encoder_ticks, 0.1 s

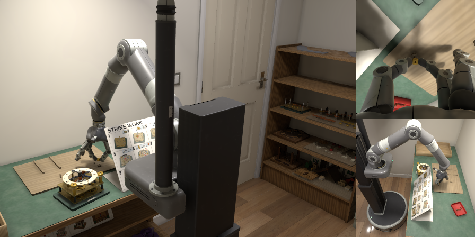R joints 4 48 6 95 -13 40 -52, 655 13 61, 5 4 -100, 72 69 7, 12, tips 0 -20 176, 30 99 175, 0 16 178, -30 96 175. Torso joints 850. Base. Camera -746 699 842, 71 -61 -35, -65 -76 3
2096,2592,2114,3132,1896,2501,1460,12,0,-20,176,30,99,175,0,16,178,-30,96,175,850,0,0,2048

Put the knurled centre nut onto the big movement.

2098,2550,2120,3139,1885,2543,1441,0,0,-12,173,30,99,175,0,5,173,-30,94,176,850,0,0,2048
